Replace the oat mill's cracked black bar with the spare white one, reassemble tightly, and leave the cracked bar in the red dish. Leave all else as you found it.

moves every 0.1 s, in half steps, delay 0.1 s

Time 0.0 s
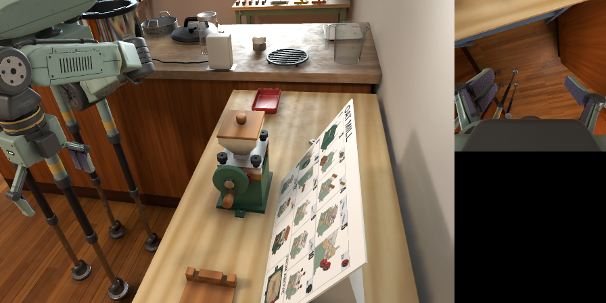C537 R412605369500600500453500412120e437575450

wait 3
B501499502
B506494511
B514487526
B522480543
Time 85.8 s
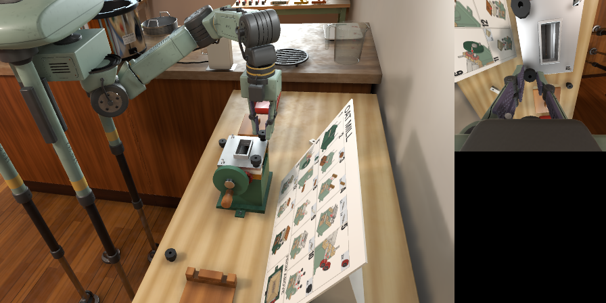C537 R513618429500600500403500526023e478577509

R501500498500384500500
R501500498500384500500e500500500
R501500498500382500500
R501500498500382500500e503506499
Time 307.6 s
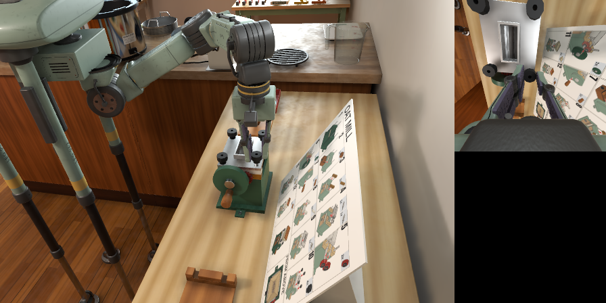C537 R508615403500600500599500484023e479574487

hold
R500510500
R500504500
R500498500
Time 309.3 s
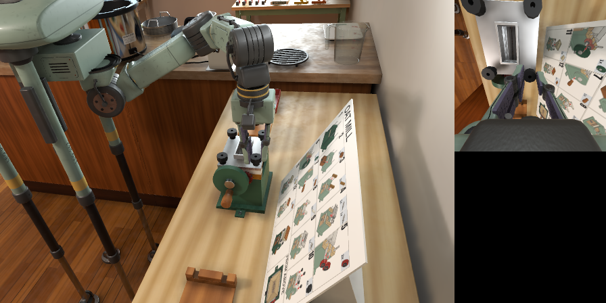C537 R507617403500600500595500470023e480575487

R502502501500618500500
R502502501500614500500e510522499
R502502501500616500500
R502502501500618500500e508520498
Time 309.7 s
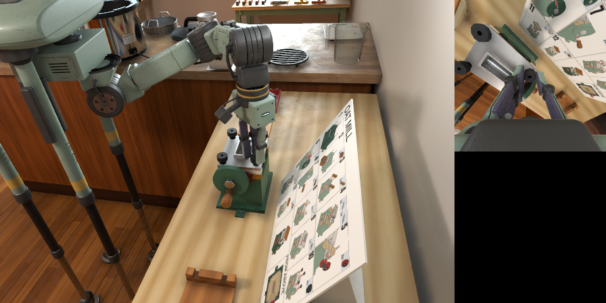C537 R507617403500600500540500408023e482580486

R504502502500616500500
R504502502500614500500e506520497
R504502502500618500500
R504502500500618500500e506516494
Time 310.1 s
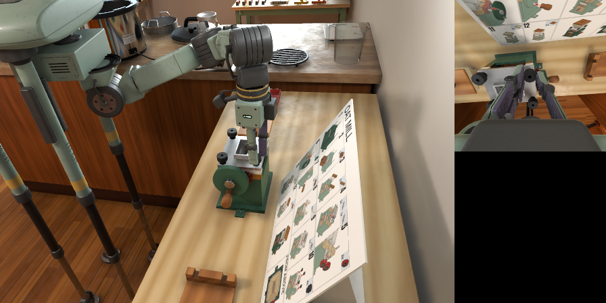C537 R507617403500600500457500410023e484585485

R504502500500618500500e500502504
R504502500498618499500e497490505
R504502500498618499500
R504502500498618499500e504512500
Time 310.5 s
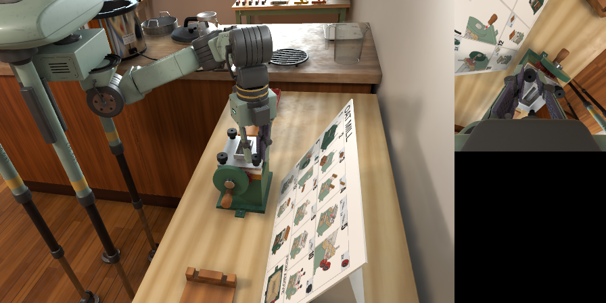C537 R507617403500600500401500485023e484586485

R504502500500620500500e499496502
R504502500500620500500e497490501
R504502500500616500500
R505502498500616500500e500504500
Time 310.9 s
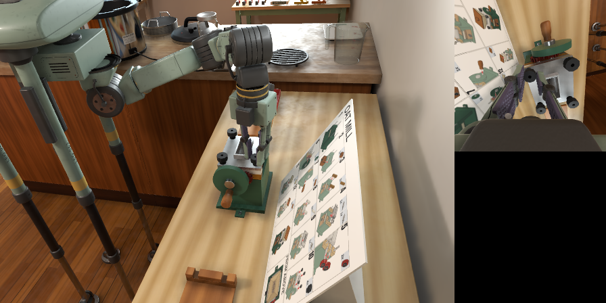C537 R507617403500600500419500559023e484586485

R504502497500616500500e496490503
R504502497498616499500
R504502497498618499500e504510497
R503502499500618500500e497494501
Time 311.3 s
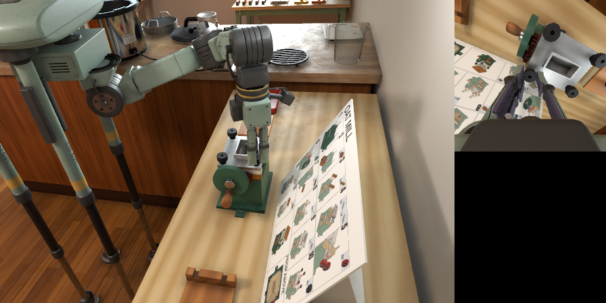C537 R507617404500600500492500600023e485586485

R503502499498618499500e498492504
R503502499498616499500e502504501
R503500499500610500510
R501500498500568500508
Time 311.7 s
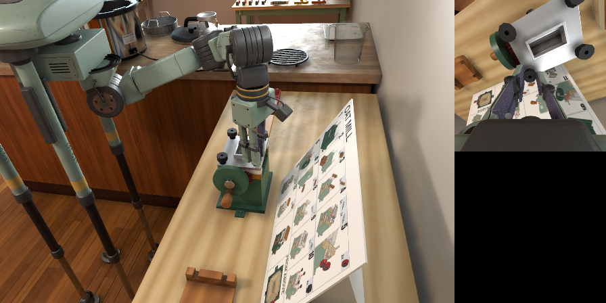C537 R507617403500600500571500570023e484586485

R501500498500526500500
R500500500
hold
hold
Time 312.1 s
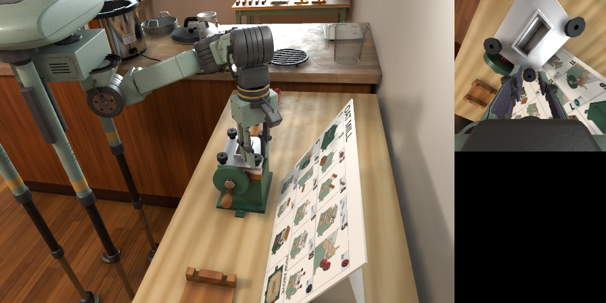C537 R508617403500600500589500545031e485588484

hold
R500500500500452500500e496490507
R500500500500404500500
R500498500500386500500e493478505
R500500500500382500500
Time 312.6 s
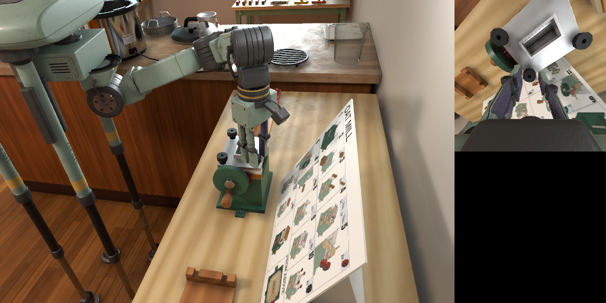C537 R508617403500600500569500573031e485587485

R498500499500382500500e492480507
R498500499500384500500
R500500500500384500500e492480507
R500500500500386500500
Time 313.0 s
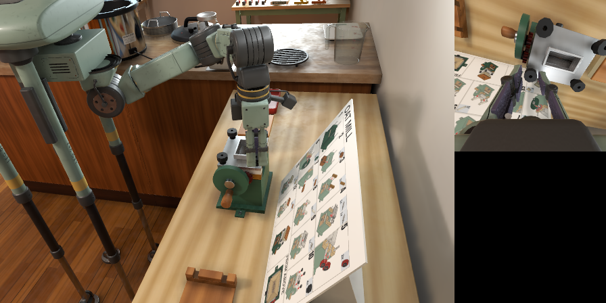C537 R508617403500600500488500599031e483582486

R500500500500382500500e488474505
R500500500500382500500
R500498500500384500500
R500500500500384500500e499496502
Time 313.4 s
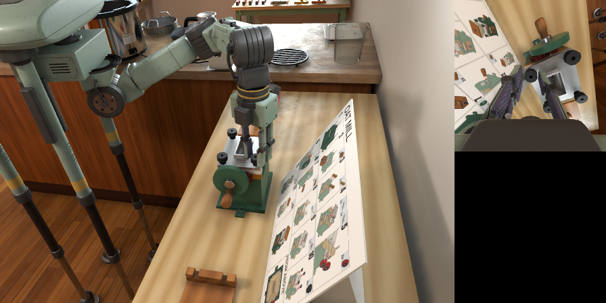C537 R508617403500600500416500555031e481577487

R500500500500384500500
R500500500500386500500e502504501
R500500500500382500500
R500502500500382500500
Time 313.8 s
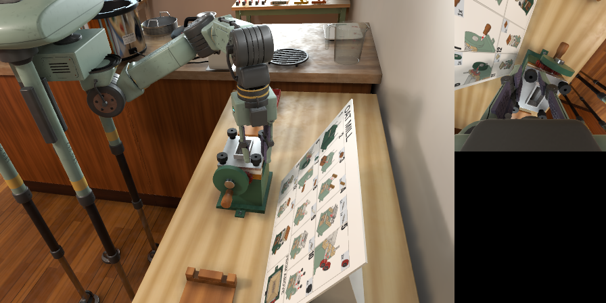C537 R508617403500600500404500472031e481577487

R500500500500384500500e500502500
R498498499500386500500
R498500499500382500500e501502498
R500500500500386500500
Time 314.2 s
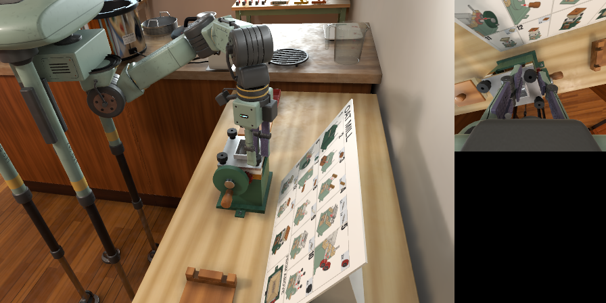C537 R507617403500600500460500408031e480576487

R500500500500384500500e501500498
R500500500500382500500e502504501
R500500500500382500500
R500500500500382500500e501502503
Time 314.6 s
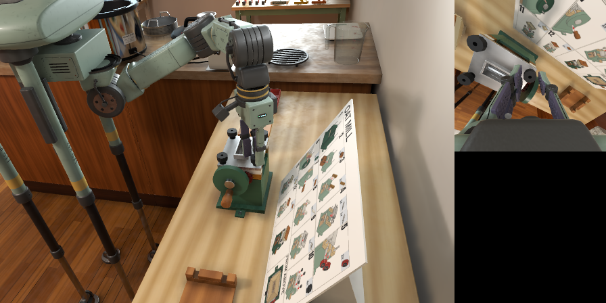C537 R507617403500600500553500415031e480576487

R500500500500382500500
R500500500500392500483
R500500500500434500500
R499500502500474500500
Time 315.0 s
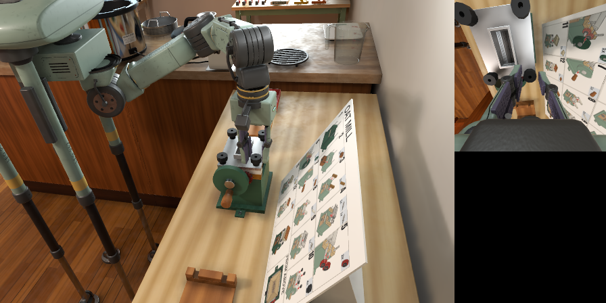C537 R507617403500600500596500473030e480576487

hold
R499500502
hold
hold
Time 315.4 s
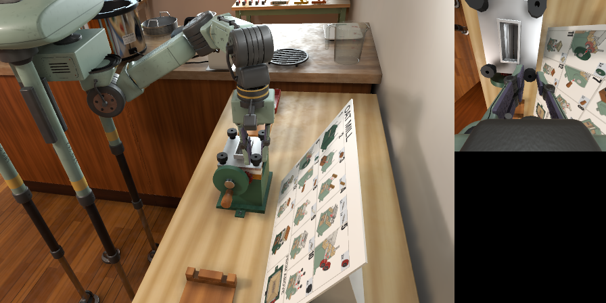C537 R507617403500600500599500485023e480575487

hold
hold
hold
R499500502500550500500
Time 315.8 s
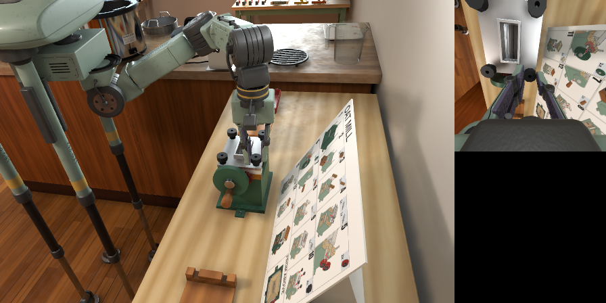C537 R507617403500600500599500485023e480575487

R499500502500598500500e509520500
R499500502500618500500
R499500502500620500500e510522499
R501500503500616500500
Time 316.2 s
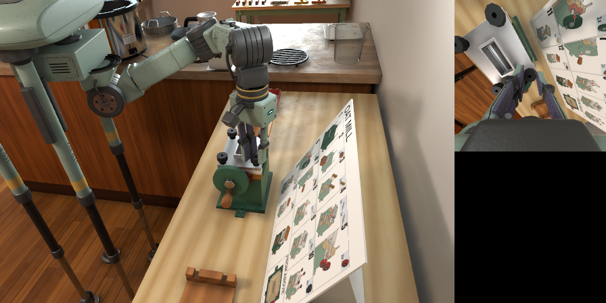C537 R507617403500600500559500419023e482580487

R501500503500618500500e508522498
R502500501500618500500
R502500501500618500500e506518497
R502502501500614500500
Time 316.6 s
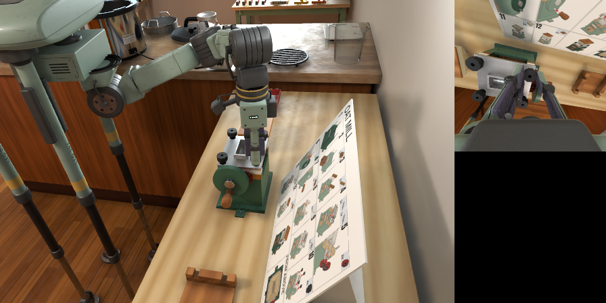C537 R507617403500600500475500403023e484584486

R502502501500616500500e506518497
R503502499500618500500e504512497
R503502499500614500500e498494504
R503502499498618499500e500498504
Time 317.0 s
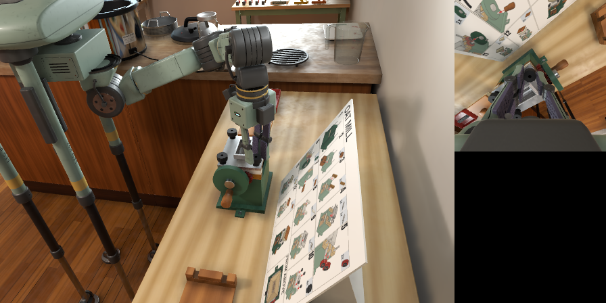C537 R507617403500600501410500456023e484586485

R503502499498616499500
R503502499500616500500e501502498
R501502498500616500500e496490503
R501502498500614500500e497494501
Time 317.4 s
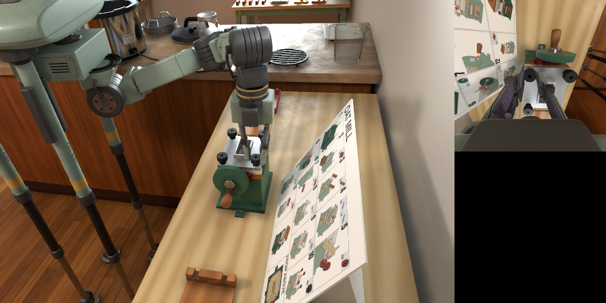C537 R507617404500600500408500539023e485586486

R501502498500618500500
R501502498500618500500e499496502
R499502497500618500500e497492501
R499502497500616500500
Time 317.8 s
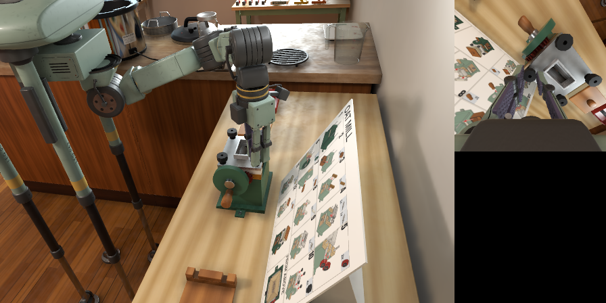C537 R507617404500600500461500592023e484586485

R499502497499616502500e503506495
R499502497499620502500e497492505
R498502499500620500500e499496502
R498502499500616500500
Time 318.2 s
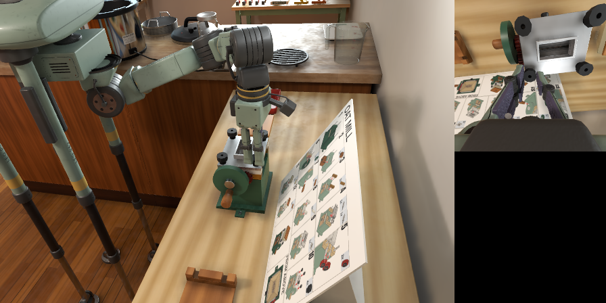C537 R508617403500600500545500589023e484586485

R498502499500610500510e506514494
R498502499500568500508
hold
hold
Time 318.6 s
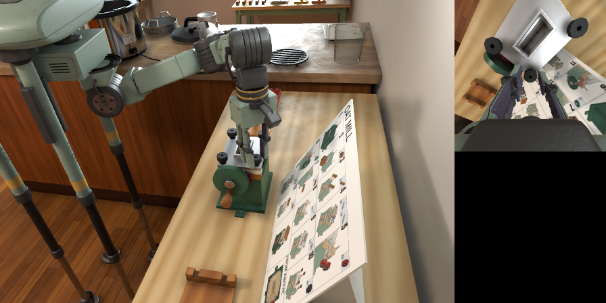C537 R507618403500600500589500545031e485588485

hold
hold
R500500500500452500500
R500500500500404500500e495486504
R500500500500386500500
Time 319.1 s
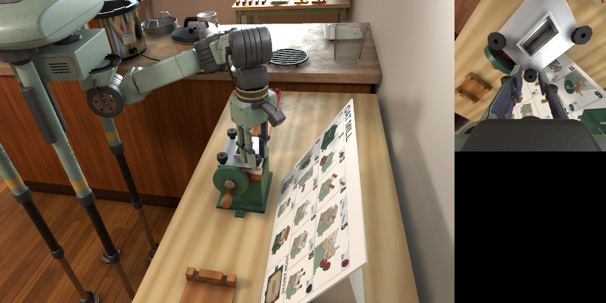C537 R507618403500600500576500565031e485588485

R500498500500384500500e493480505
R500500500499384502500
R500498500500386500500e492480507
R500500500500386500500
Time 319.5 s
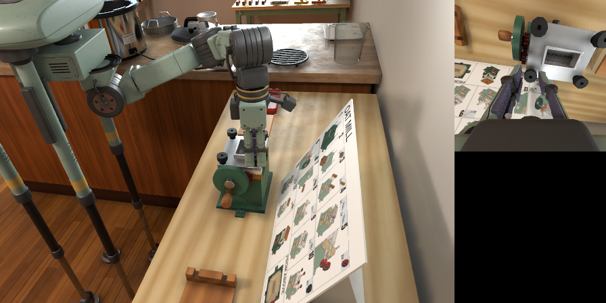C537 R507618403500600500489500599031e483583486

R500500500500384500500e490476506
R500500500500384500500
R500500500500382500500e488474505
R500500500500382500500
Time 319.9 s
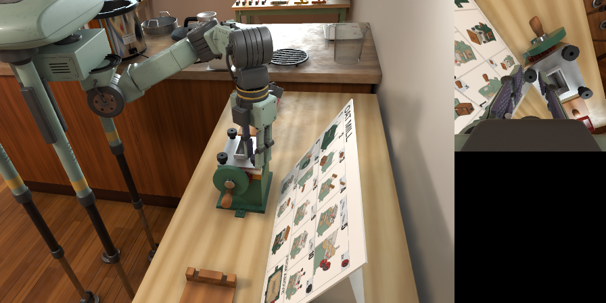C537 R507617403500600500424500565031e482579487

R501500503500380500500
R500500500500384500500e499498502
R500500500500384500500
R500500500500384500500e503506499
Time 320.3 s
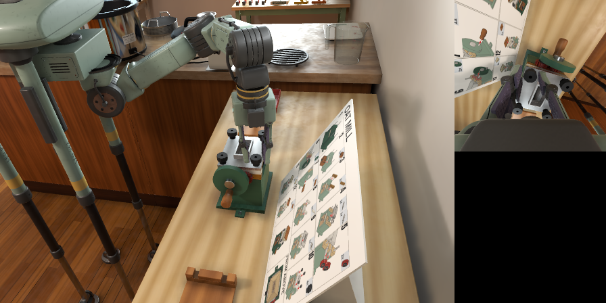C537 R507618403500600500404500473031e480576487

R500500500500382500500
R498500499500384500500e501502498
R500500500500386500500
R500500500500386500500
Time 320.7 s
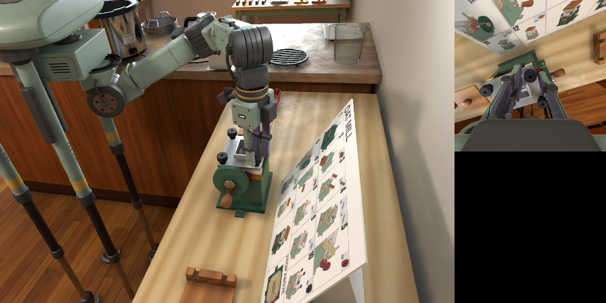C537 R507618403500600500460500409031e480576487

R500500500500384500500e502504501
R500498500500382500500
R500500500500382500500e503506499
R500500500500382500500
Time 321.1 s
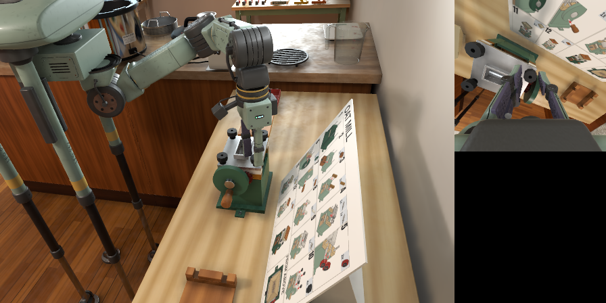C537 R507617403500600500533500406031e480576487

R500500500500384500500
R500500500500384500500e502502501
R500500500500392500483
R500502500500432500500
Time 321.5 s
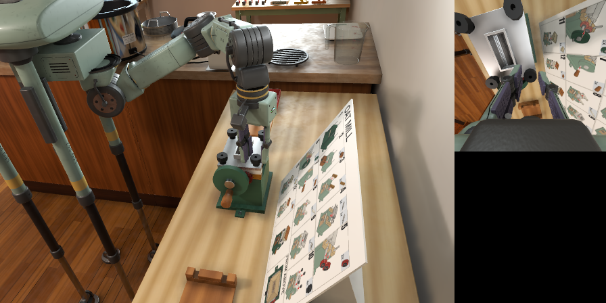C537 R507617403500600500593500464031e480576487

R500500500500474500500
hold
hold
hold
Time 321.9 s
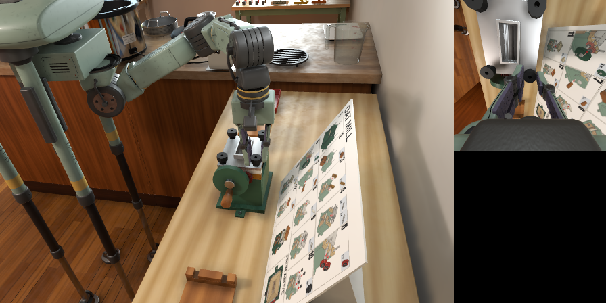C537 R507618403500600500599500484023e480576487

hold
R500498500500500500500
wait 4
R497496501
hold
hold
R497496501500548500500
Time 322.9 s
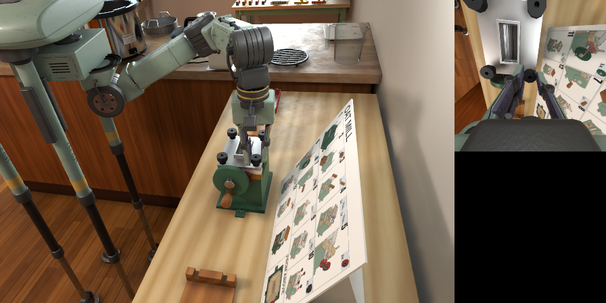C537 R507618403500600500599500484022e480576487

R497496501500596500500e508518498
R497498501500614500500
R497498501500618500500e508522498
R497498501500620500500
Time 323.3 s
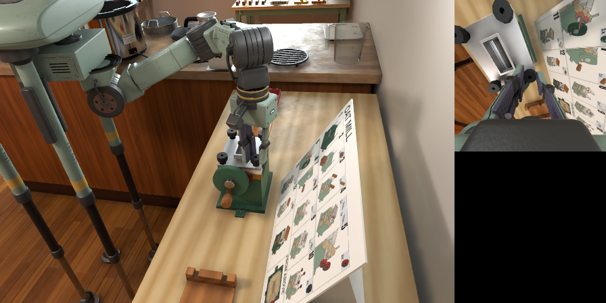C537 R507618403500600500568500426022e482581487

R499498502500618500500e508520498
R499498502500620500500
R499498502500618500500e506518497
R499498502500616500500
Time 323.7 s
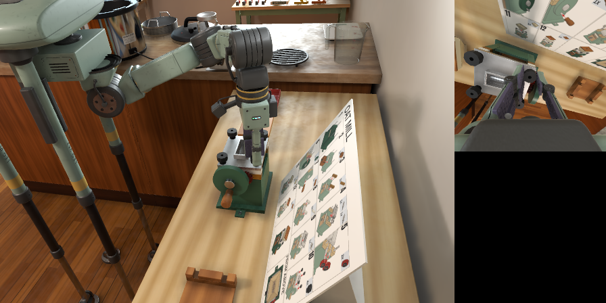C537 R507618403500600500497500400022e484584486

R499498502500616500500e505516498
R500498500500618500500e499496502
R500498500500618500500e496490503
R500498500500618500500
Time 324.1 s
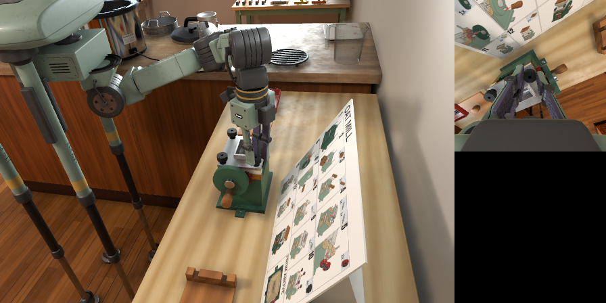C537 R507618403500600500423500437022e485586486

R502498501500618500500e505512496
R500498500500618500500e497492501
R500498500500616500500e497490501
R500498500500618500500
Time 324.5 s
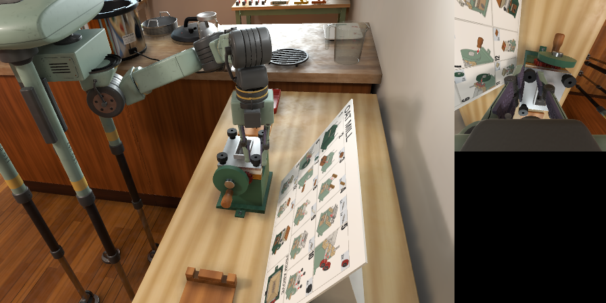C537 R507618403500600500404500529022e484586486

R501500498500618500500e499498497
R501500498500618500500e496488500
R501500498500616500500
R501500498500618500500e504510497
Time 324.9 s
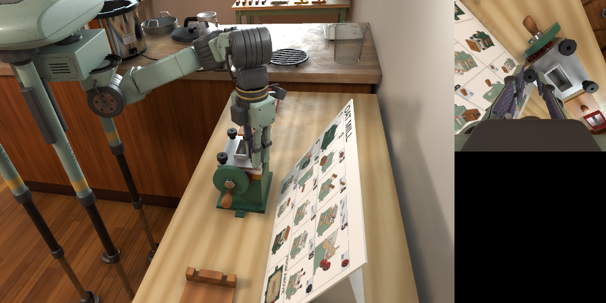C537 R507618404500600500462500592022e485587486

R499500497500614500500e497490501
R499500497500614500500e497490501
R498500499500618500500
R498500499500616500500e504514497
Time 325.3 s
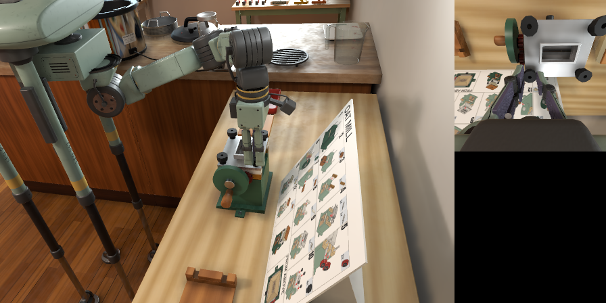C537 R507618404500600500545500589022e485587486

R498500499500608500510
R498500499500568500508
R498500499500526500500
hold
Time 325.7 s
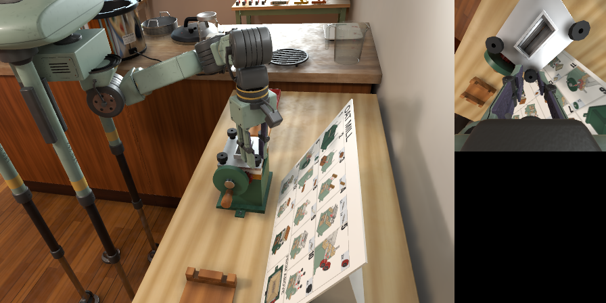C537 R507618403500600500588500547030e485589485

R500500500500500500500
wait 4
R502502501
hold
hold
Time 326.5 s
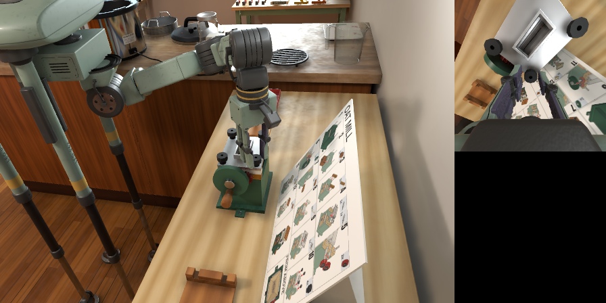C537 R507618403500600500589500545031e486590485

hold
R500500500500452500500e496488503
R500500500500404500500
R500500500500386500500e495484504
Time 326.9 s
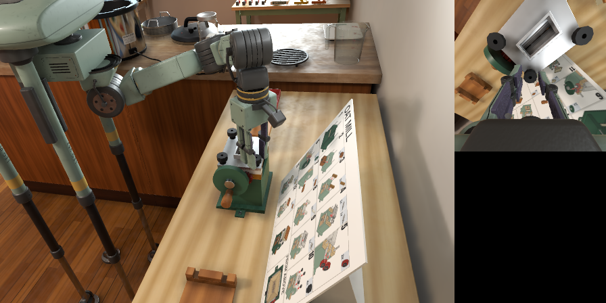C537 R507618403500600500568500573031e485588485

R498500499500384500500e493478505
R500498500500384500500
R500498500500384500500e494480503
R500500500500386500500
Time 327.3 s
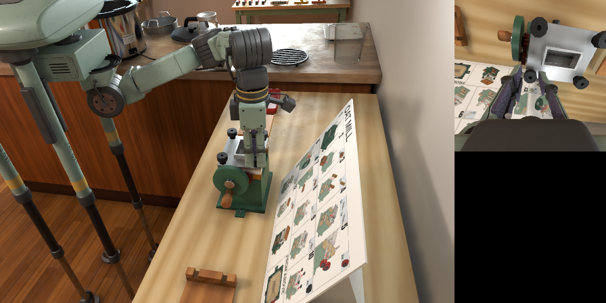C537 R507618403500600500489500599031e484584486

R500500500500382500500e491478504
R502500501500382500500
R500498500500382500500e489474503
R500500500500384500500
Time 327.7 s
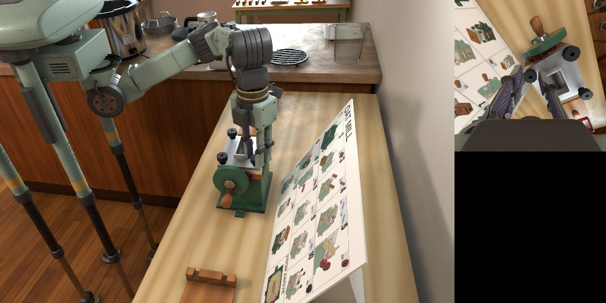C537 R507618403500600500423500564031e482581487

R500500500500384500500e489476503
R500500500500384500500e496494503
R500498500500382500500
R498500499500386500500e502506501
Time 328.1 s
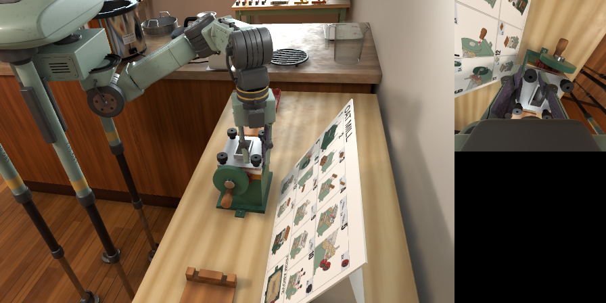C537 R507618403500600500402500483031e481577487

R500500500500384500500
R500500500500384500500
R500500500500382500500e501502498
R500500500500382500500
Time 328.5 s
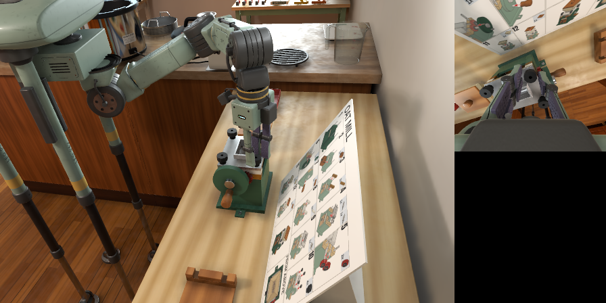C537 R507618403500600500459500409031e481577487

R500500500500384500500e501504503
R500500500500382500500
R500500500500382500500e499498502
R500500500500380500500e502504501
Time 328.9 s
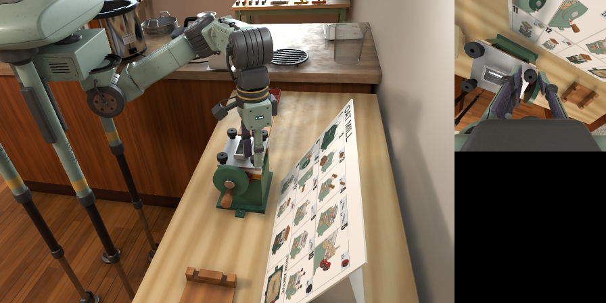C537 R507618403500600500533500406031e481577487

R500500500500382500500
R500500500500384500500
R500498500500392500483e487476502
R500498500500432500500
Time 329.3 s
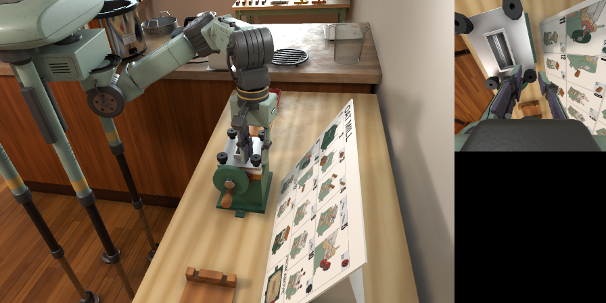C537 R507618403500600500596500473030e479574487

R500500500500476500500
hold
hold
hold
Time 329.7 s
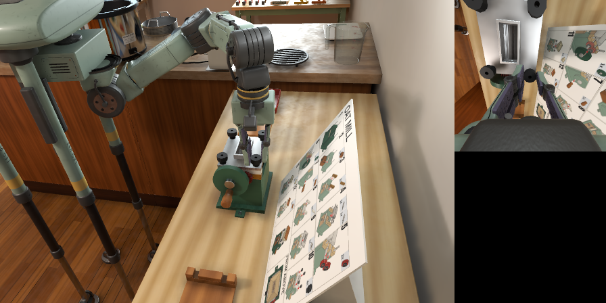C537 R507618403500600500599500484023e479573487

R499500502500500500500
hold
hold
hold
R497500501500550500500
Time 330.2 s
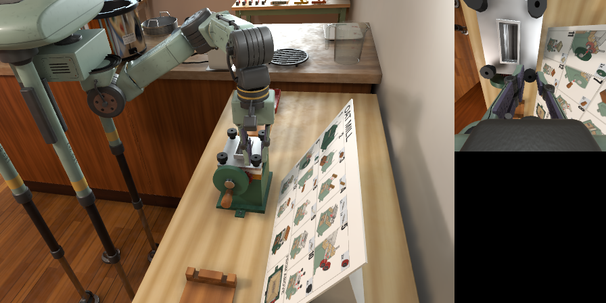C537 R507618403500600500599500484022e479573488

R497502501500598500500e512522500
R497502501500618500500
R499502502500620500500e513524498
R499502502500620500500
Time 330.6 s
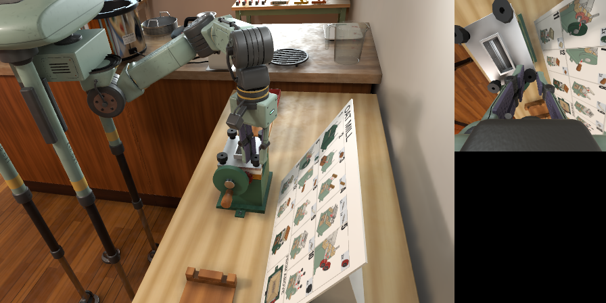C537 R507618403500600500568500427022e481578487

R499502502500618500500e510524499
R499502502500620500500
R499502502500620500500e508522498
R499502502500618500500
